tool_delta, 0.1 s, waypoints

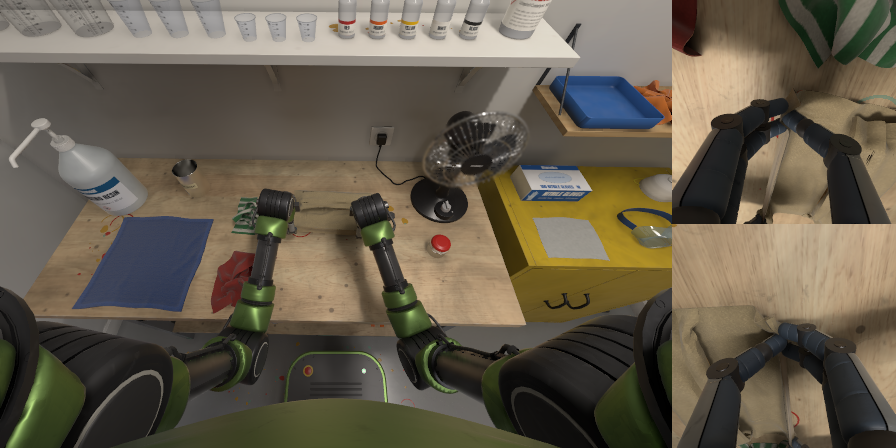R 86 736 425, 0 100 0, -8 0 -100, 0, tips 0 -6 144, 12 3 145, -12 4 146. L -151 737 443, 0 100 -1, -3 1 100, 0, tips 0 7 145, 12 -4 146, -12 -3 146. Base. Head 0 58. Camera 1677, 0 85 53, 100 0 0

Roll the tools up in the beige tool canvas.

R501495490502501500500t500528481i500478487m500476486 L500504490500499500500t500468479i500525485m500525485 B500500500 E498500
